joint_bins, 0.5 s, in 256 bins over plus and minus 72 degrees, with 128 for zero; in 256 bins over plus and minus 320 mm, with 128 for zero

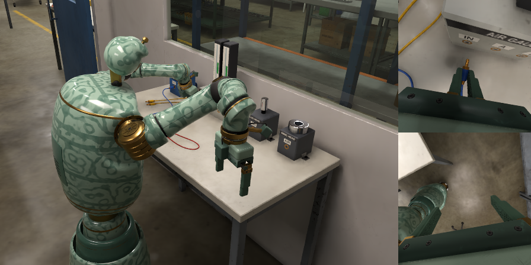R joints 129 9 64 102 13 128 13, 236 -568 294, 0 0 -100, 0 -100 0, 110. L joints 89 59 -77 101 95 -95 81, 589 344 61, 37 7 -93, 19 -98 1, 13. Torso joints 247. Base. Camera -219 -1232 875, 41 77 -49, 89 -46 2

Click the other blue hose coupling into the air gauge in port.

128 128 128 128 128 128 128 255 127 126 128 125 127 129 126 1 128 128 128 128
